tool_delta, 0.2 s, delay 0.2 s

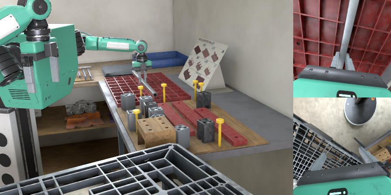R -298 239 953, 0 100 0, 29 0 96, 110. L -46 525 2045, -1 100 0, 97 1 23, 20. Base. Camera 576, -1 29 96, 100 4 0

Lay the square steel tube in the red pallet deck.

R500500500500500500500 L499499500500500500480 B500500500
